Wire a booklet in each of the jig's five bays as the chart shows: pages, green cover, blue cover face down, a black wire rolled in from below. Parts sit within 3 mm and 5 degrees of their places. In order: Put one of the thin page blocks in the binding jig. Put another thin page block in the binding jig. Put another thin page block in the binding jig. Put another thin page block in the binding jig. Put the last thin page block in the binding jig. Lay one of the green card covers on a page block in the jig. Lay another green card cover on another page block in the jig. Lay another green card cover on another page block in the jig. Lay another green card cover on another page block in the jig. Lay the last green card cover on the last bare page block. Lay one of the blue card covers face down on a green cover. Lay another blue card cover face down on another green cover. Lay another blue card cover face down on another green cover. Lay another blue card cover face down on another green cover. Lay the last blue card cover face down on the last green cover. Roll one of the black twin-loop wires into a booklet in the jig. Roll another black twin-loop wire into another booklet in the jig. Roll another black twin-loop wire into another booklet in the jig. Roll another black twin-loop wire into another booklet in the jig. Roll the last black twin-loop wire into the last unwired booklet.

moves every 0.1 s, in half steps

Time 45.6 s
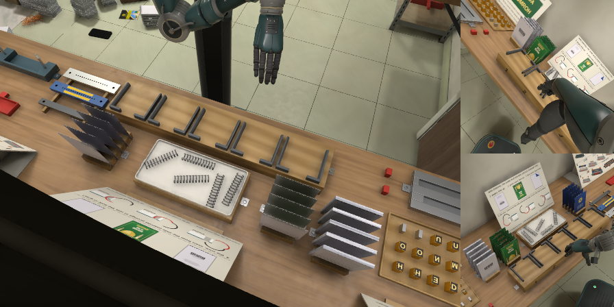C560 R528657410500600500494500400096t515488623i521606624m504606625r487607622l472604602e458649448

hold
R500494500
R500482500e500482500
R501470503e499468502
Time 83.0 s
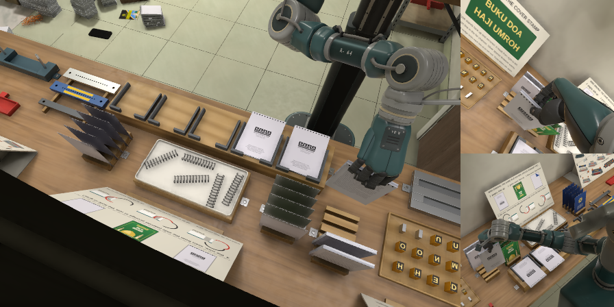C560 R571637317502600507477507403001t517540624i520557626m505554624r488551621l473551608e536617405

R483496583523434498500
R477502576527432500500
R472504568527432504500
R471506566528432507500
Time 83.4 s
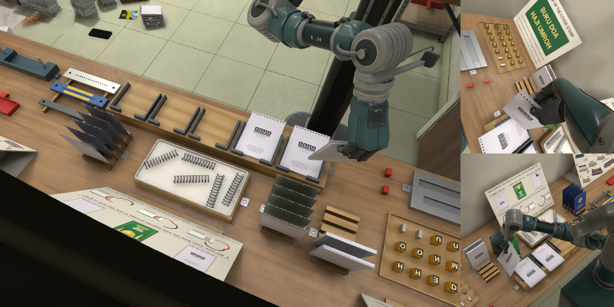C560 R565637334494597523524524406001t517540624i521557626m504554625r488551621l473551608e524615412

R466510566528432511500t502540476
R463512564527434513500
R460514565525434517500
R458514564524434520500e460464510
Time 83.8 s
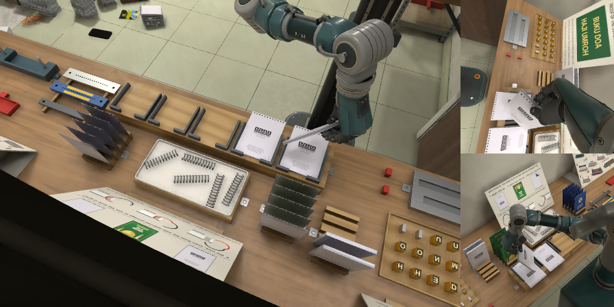C560 R556639349470590532562544435001t517540624i521557626m504554625r488551621l473551608e516611414

R456516565522436524500e451452510
R453518566519436525500e449446513
R451520565516436527500e457458521
R449522564512438530500t501540476i498472485e458462527
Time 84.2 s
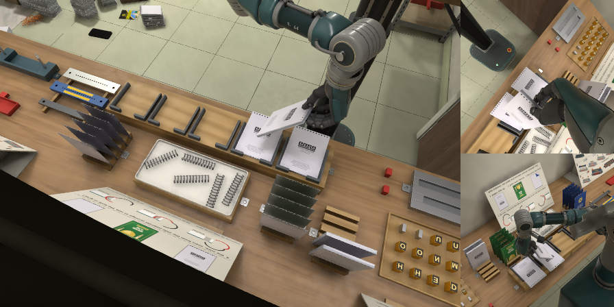C560 R546642361444579524573561471001t517540624i521557626m504554625r488551621l473551608e506601418

R446524567509438533500e458462533
R443526568506438534500e458468546
R441530567502438532500
R439532566498438532500
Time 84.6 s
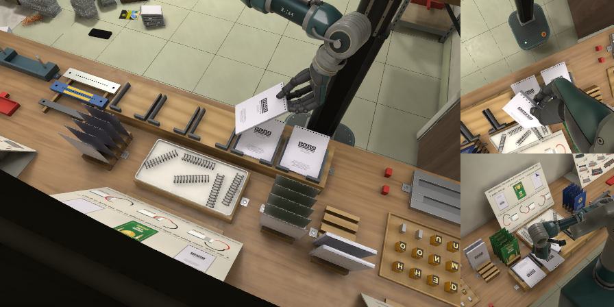C560 R530648375420559490558581511001t517540624i522557626m504554625r488552621l473551608e497594428

R438534565493440534500
R438538565489440532500
R437542563485438531500e468478622
R433544561481438531500
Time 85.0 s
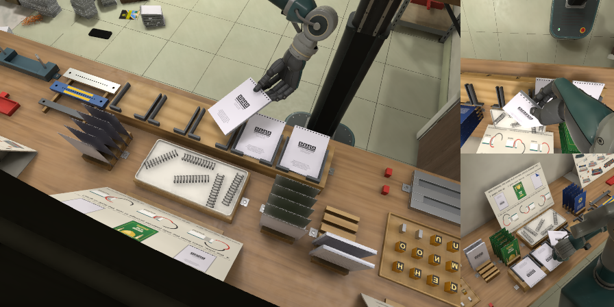C560 R516656388422536449528593524001t517540624i522557626m504554625r488552621l473551608e489590450

R432548558475440528500t500540476
R433554552473440525500
R439566544474444521500
R448570535479452516500
